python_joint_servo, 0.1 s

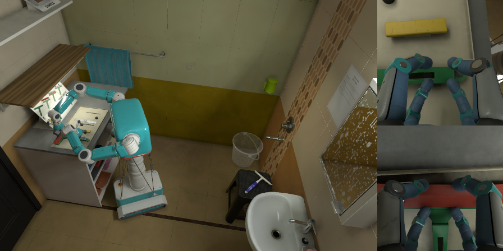R joints 97 50 -104 78 -72 69 25, 553 -268 30, 1 0 -100, -96 -27 0, 46, tips 0 -29 123, 31 0 123, 0 30 123, -30 0 123. L joints 76 5 -55 71 -89 78 -93, 386 -177 62, -30 -49 -82, -91 -13 40, 32, tips 0 23 123, 23 0 123, 0 -23 123, -23 0 123. Torso joints 386. Base. Camera 133 1413 1541, -30 -67 -68, -94 34 7
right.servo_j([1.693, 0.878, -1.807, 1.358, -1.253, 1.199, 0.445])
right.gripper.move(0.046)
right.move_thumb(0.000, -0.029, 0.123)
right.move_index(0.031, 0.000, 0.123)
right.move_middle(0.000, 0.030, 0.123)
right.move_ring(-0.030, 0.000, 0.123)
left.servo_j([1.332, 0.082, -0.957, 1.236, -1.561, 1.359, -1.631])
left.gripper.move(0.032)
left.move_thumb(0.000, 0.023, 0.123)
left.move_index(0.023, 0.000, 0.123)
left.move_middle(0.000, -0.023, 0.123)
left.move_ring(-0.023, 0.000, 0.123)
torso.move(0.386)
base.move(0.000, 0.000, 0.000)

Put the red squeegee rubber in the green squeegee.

right.servo_j([1.693, 0.879, -1.808, 1.359, -1.254, 1.199, 0.445])
right.gripper.move(0.031)
right.move_thumb(0.000, -0.027, 0.123)
right.move_index(0.028, 0.000, 0.123)
right.move_middle(0.000, 0.028, 0.122)
right.move_ring(-0.026, 0.000, 0.122)
base.move(0.000, 0.000, 0.001)
